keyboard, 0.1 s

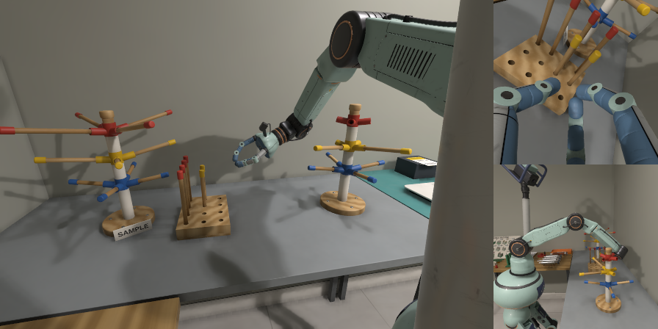R -32 231 708, -85 43 -30, -34 -2 94, 16, tips 0 -29 147, 9 4 147, -9 5 147. Base. Camera 401, -1 33 95, 100 2 0

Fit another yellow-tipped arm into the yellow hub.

> a16 f11 k2 e3 j5
